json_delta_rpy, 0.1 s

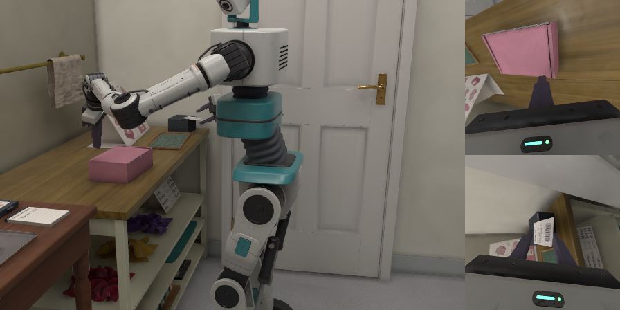R 461 -736 92, 78 -47 -42, -36 22 -91, 51. L 582 73 136, 26 -35 -90, -2 93 -37, 0. Base. Camera -331 1634 577, 25 -93 -26, -97 -26 1

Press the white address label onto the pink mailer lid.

{"right": {"grip": 0.08}}
